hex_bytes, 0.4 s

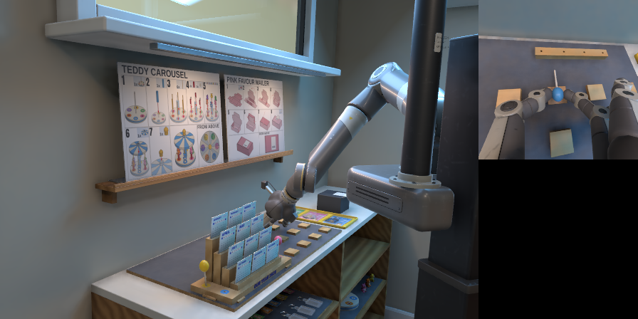R 93 439 1367, -43 75 51, 66 -13 74, 19, tips 0 -23 175, 30 108 170, 0 19 177, -30 108 170. Base. Camera 478, 0 14 99, 100 -3 0

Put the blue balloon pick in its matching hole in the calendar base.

80C80B7F6800800800F9B8008108028007F28128007E17FF8007B382D800800800
